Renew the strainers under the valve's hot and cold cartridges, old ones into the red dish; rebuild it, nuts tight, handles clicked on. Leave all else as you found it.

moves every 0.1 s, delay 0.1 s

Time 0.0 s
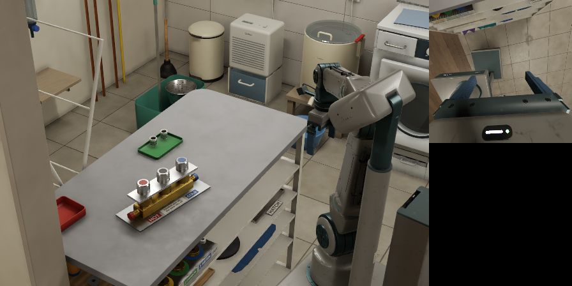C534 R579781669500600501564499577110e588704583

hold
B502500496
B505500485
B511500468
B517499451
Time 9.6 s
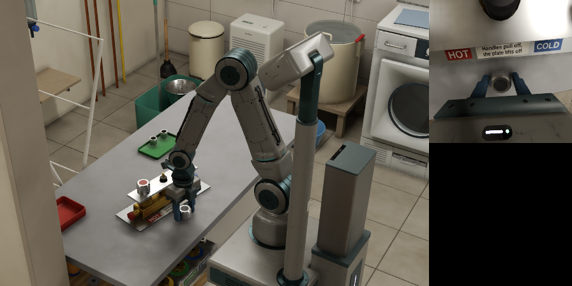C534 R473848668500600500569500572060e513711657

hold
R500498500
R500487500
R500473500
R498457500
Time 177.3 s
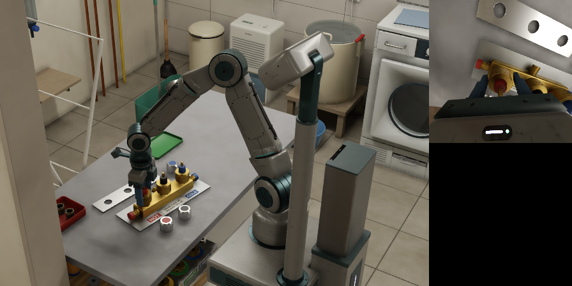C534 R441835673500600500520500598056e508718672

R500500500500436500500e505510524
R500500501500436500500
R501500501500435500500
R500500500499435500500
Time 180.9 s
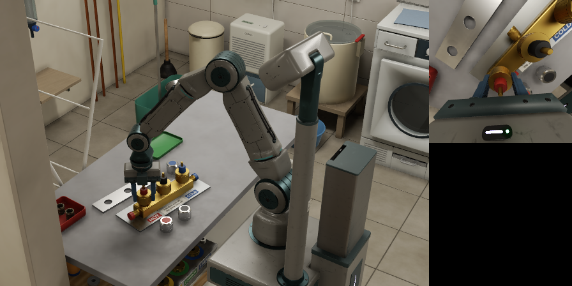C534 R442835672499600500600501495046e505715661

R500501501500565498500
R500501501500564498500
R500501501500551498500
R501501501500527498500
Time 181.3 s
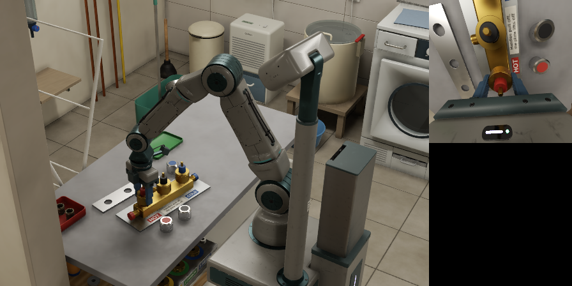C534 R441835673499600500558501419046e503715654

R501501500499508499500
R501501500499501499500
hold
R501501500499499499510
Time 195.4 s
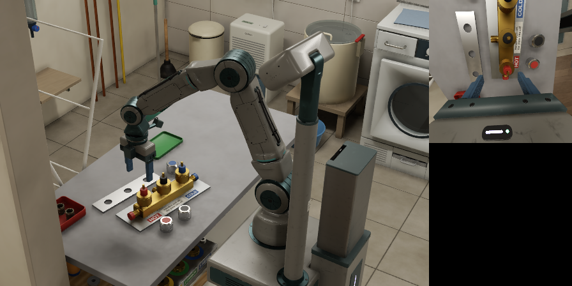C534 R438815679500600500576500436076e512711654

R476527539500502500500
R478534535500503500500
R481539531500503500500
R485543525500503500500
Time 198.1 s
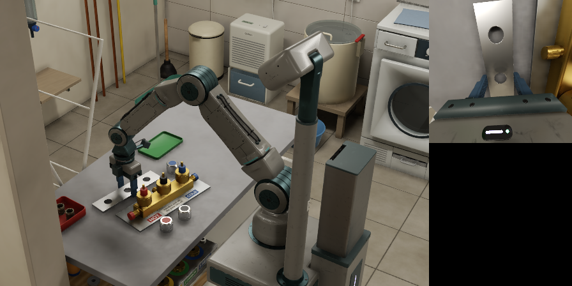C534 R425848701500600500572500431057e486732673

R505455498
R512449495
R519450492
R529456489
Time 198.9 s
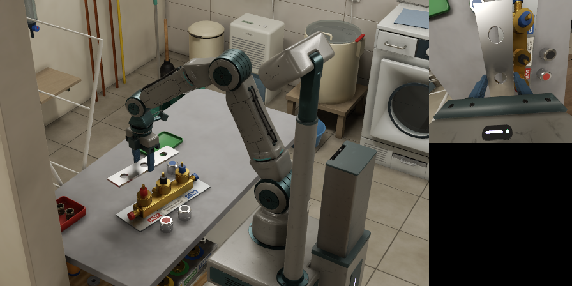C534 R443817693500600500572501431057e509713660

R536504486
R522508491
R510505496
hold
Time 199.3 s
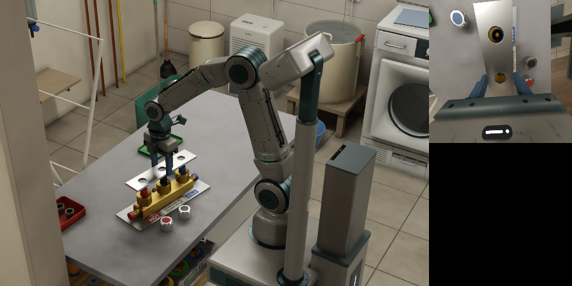C534 R456818688500600500572500431057e519708654

hold
hold
R500507501
R501515502
R501520502
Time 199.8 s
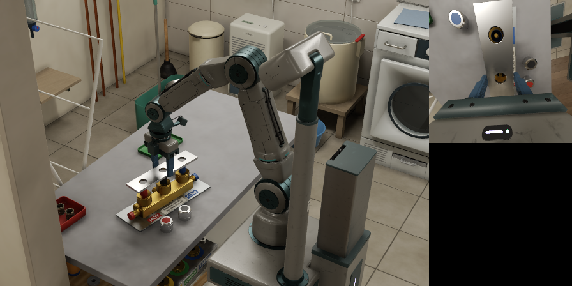C534 R456819688500600500572500431057e519708654

R500519501
R500517500
R500516500e493505509
R500510500
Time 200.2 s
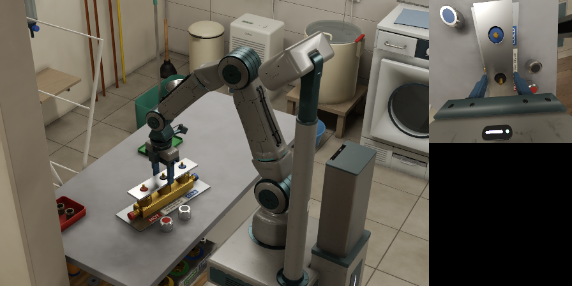C534 R457828689500600500572500431057e515710657

hold
hold
R500501500500500500514
hold
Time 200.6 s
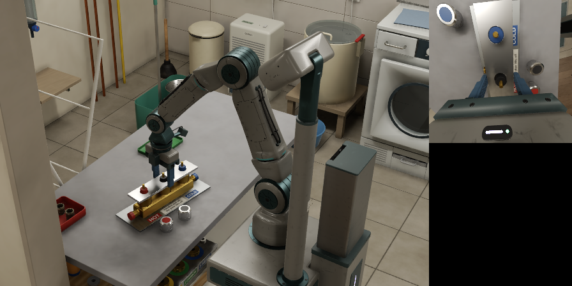C534 R457829689500600500572500431057e514711658

hold
hold
R500498500
R500488500
R500476500500499500500
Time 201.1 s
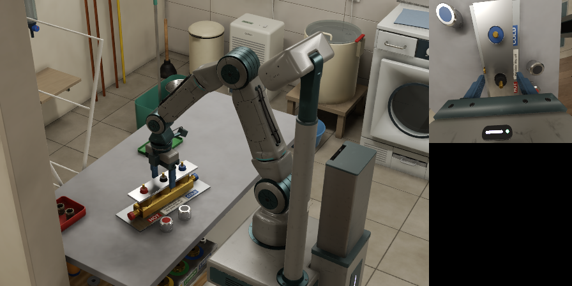C534 R457829689500600500572500431071e514711658

R501467498500491500500
R501466494500482500500
R502474484500470500500
R503486472500461500500
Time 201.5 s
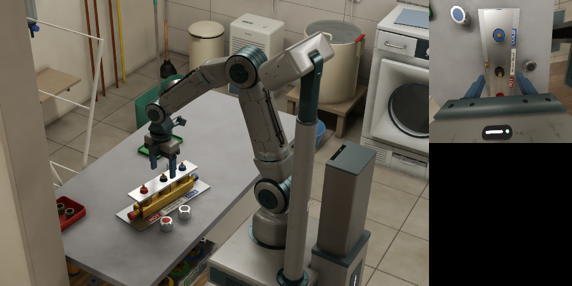C534 R457818688500600500580500440071e521708654

R504501460500456500500
R504513453500455500500
R505524452500455500500
R505530455499455500500
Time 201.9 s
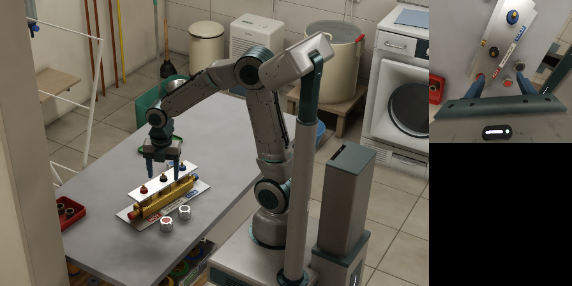C534 R458817673500600501600500493071e525706648

R505536461499455499500
R504538468500457500500
R502534478500464500500
R501527488499474500500
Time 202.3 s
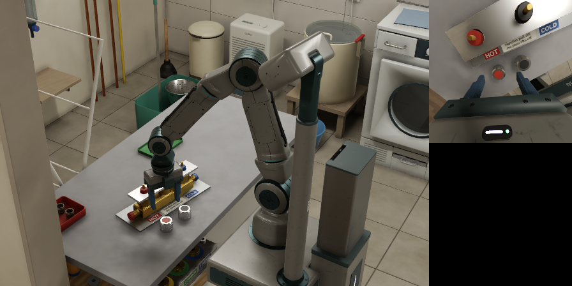C534 R459830657500600501585500553071e520707649

R500515496499486500500
R501506500500495500500
hold
R500500500
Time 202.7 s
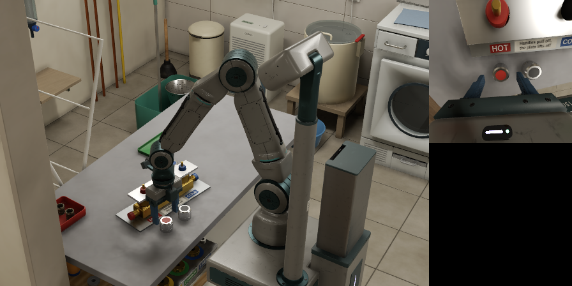C534 R459838654500600500569500572071e514709652

hold
R500504500500500500489
R500511501
R500518501
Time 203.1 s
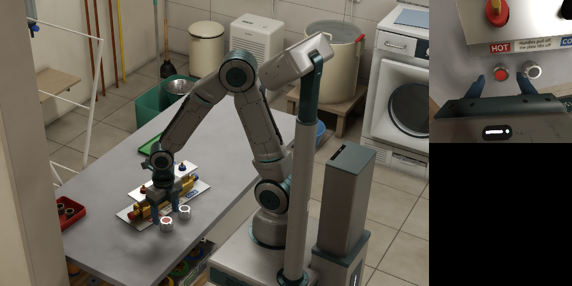C534 R459838654500600500569500572065e514710652

R500521500
R500519499
R500514500
R500509500
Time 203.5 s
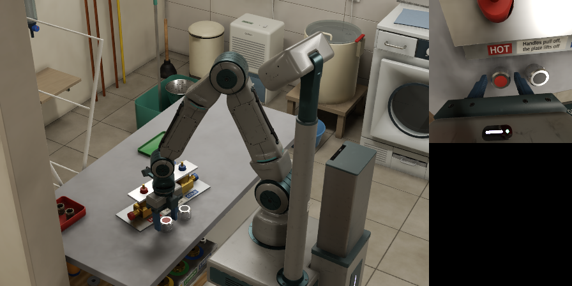C534 R459846654500600500569500572060e507713654

hold
hold
hold
R500500501500500500460
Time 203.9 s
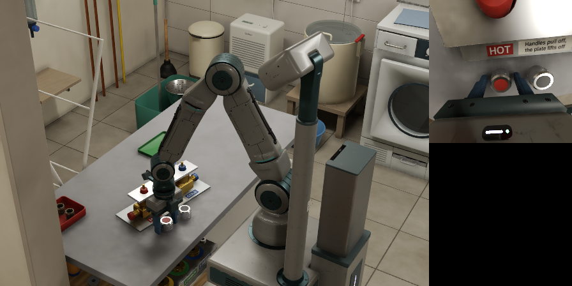C534 R459848654500600500569500572060e505714655

R500500500500500500460
R500500500500500500460
R500500500500500500490
R500498500500500500490
R500491500500500500490
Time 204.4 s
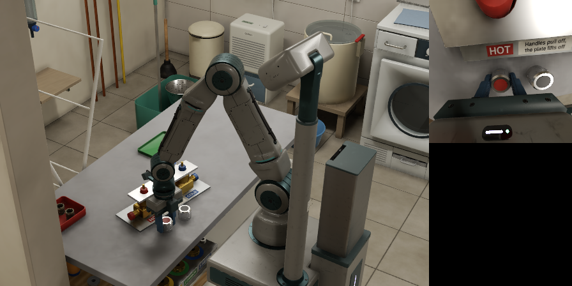C534 R459848654500600500569500572041e505714655

R500481501
R498468503
R495459505
R489454510
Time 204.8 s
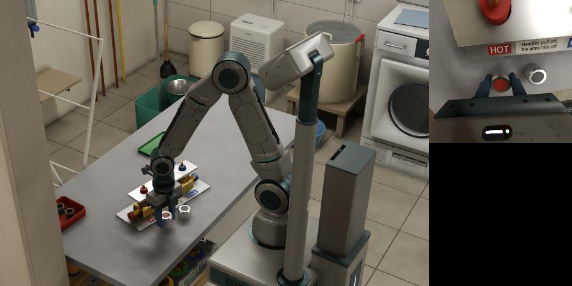C534 R459841654500600500569500572041e511711653

R484455515499500500500
R478458521
R475463526
R472472529e494504513
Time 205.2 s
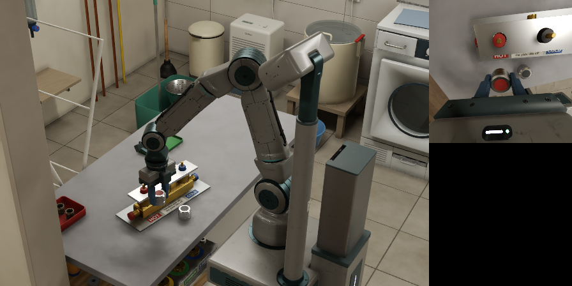C534 R453823660500600500569500572041e520707650

R472482528e488506518
R478496523
R486506514
R494507507
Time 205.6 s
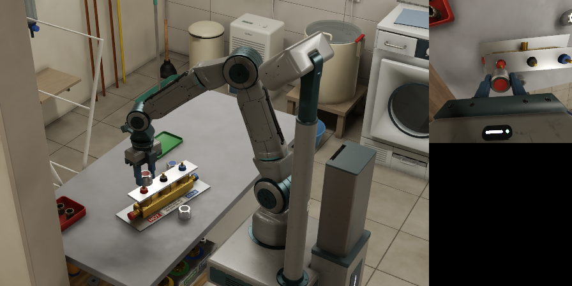C534 R443815671500600500569500572041e516709656

R498503502
hold
hold
R500500500
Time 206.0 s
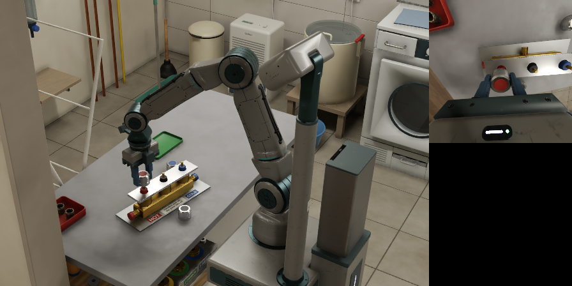C534 R441817673500600500569500572041e514710658

R500503500
R500508500
R500512500
R500513500
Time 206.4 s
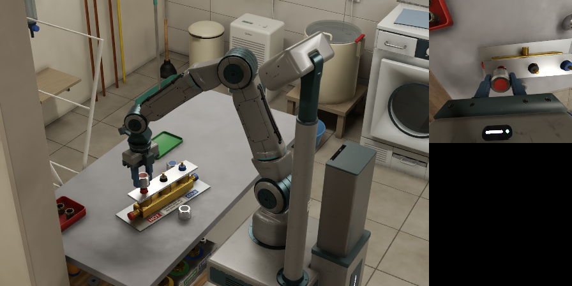C534 R441819673500600500569500572041e514711658

R500513500
R500514500
R500514500
R500512500
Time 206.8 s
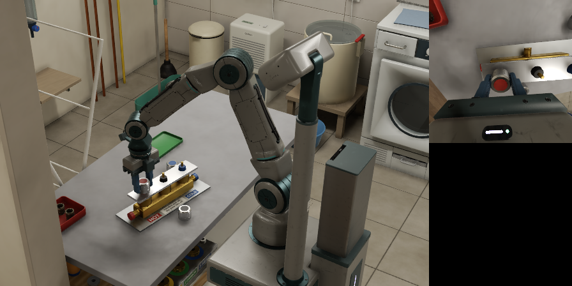C534 R441825673500600500569500572041e511712660

R500511500
R500515500
R500514500
R500510499
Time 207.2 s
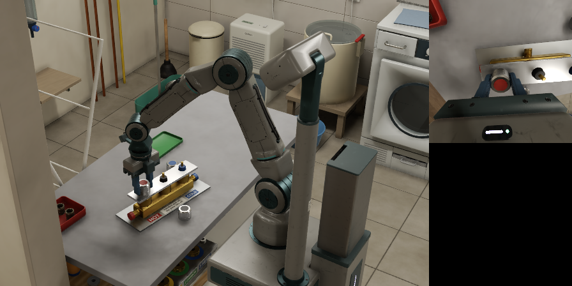C534 R441826673500600500569500572041e510713660

R500506499
R500500499
R500498499
hold
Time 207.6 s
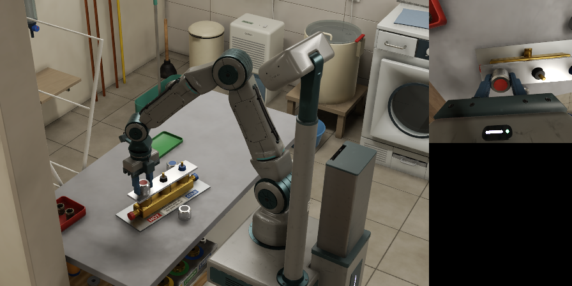C534 R441826673500600500569500572041e510713660

R501498500
hold
hold
R500498500500500500519
hold
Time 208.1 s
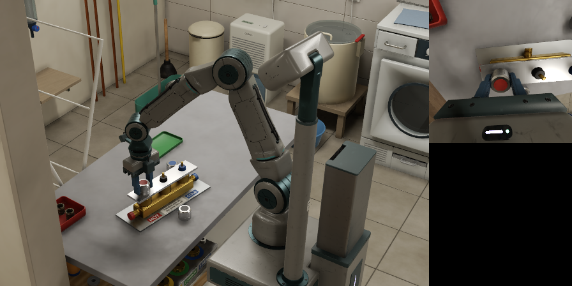C534 R441826673500600500569500572047e510713660

hold
hold
R500494500
R500483500
R503475500
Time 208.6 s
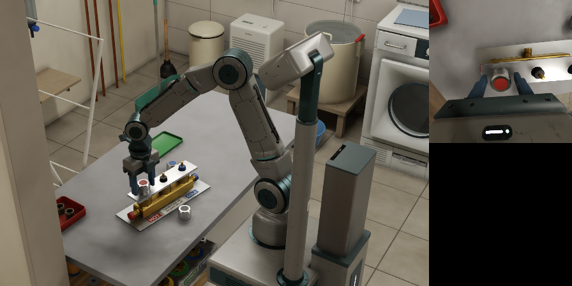C534 R441824673500600500569500572060e511712660

R508473499
R519479498
R532488496
R544500495
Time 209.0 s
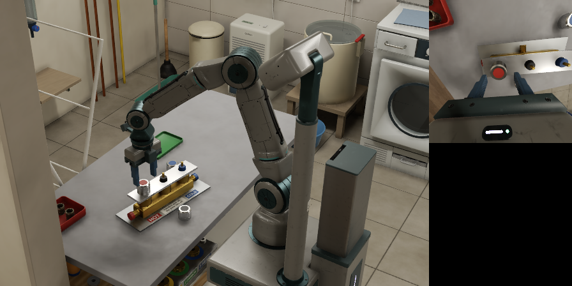C534 R445815672500600500569500572060e518709655

R549511494
R547522494
R541529495
R532534497
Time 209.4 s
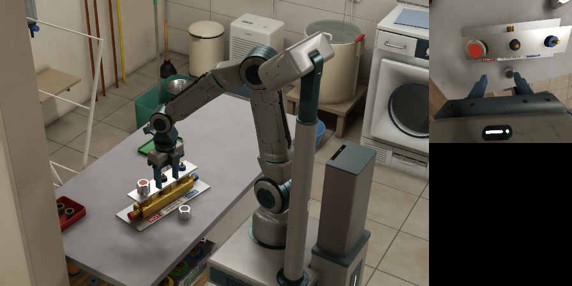C534 R463818670499600500569500572060e529705647

R522538498
R513537498
R506532499
R502521500
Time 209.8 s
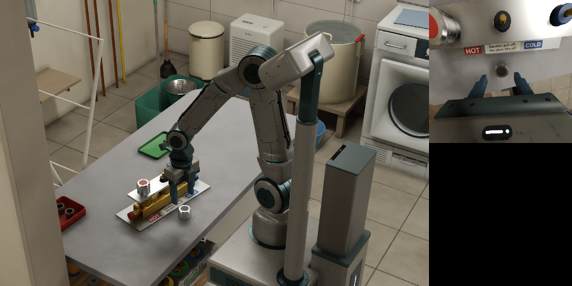C534 R472831669500600500569500572060e527706650

R501510500
hold
hold
hold
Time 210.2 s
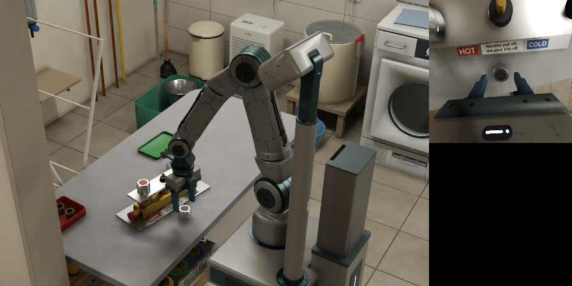C534 R473838668500600500569500572060e523707653

R499507501
R499515501
R500521500
R500520500
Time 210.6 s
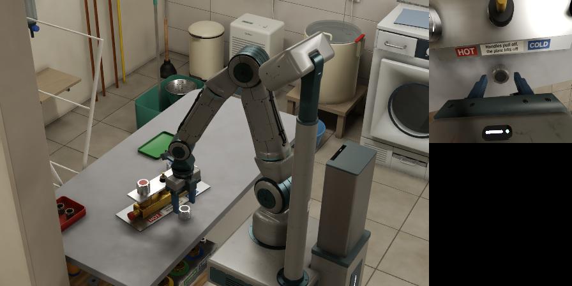C534 R473841668500600500569500572060e520708655

R500517500
R500512500
R500506500
R500502500
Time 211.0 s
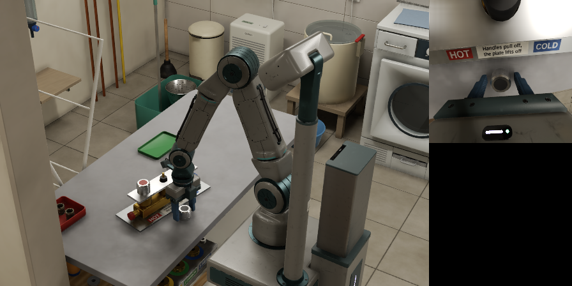C534 R473848668500600500569500572060e514711659

hold
hold
hold
R500500500500500500460
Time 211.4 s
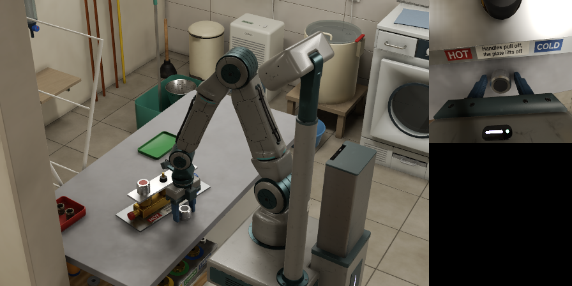C534 R473849668500600500569500572060e513711659

R500500500500500500460
R500500500500500500460
R500500500500500500490
R500495500500500500490
R500486500500500500490
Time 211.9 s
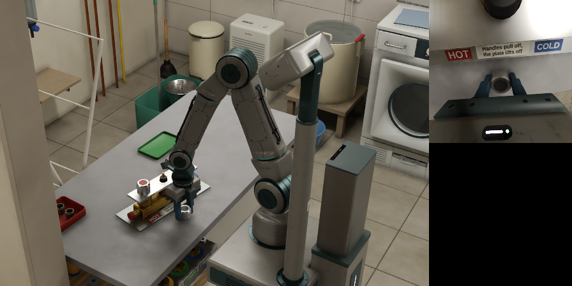C534 R473849668500600500569500572041e513711659

R499474502
R497462504
R493456507
R490454511
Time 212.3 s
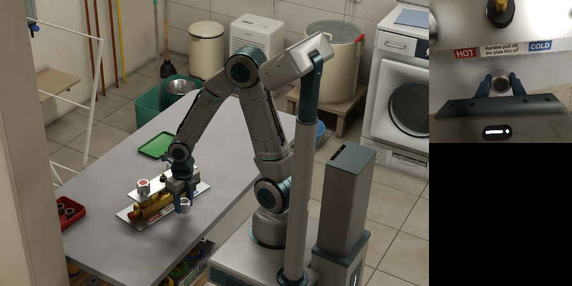C534 R473841669500600500569500572041e521708655

R485458516
R480462522
R476469527
R473477530
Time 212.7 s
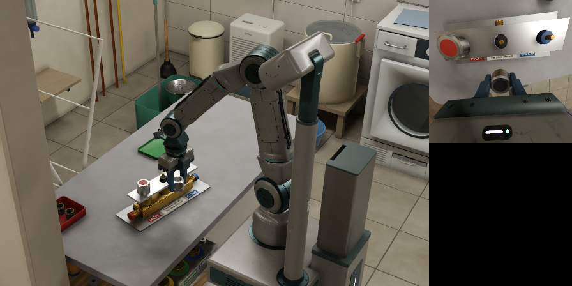C534 R467822675500600500569500572041e529705649

R474488529
R479500524
R487505515
hold
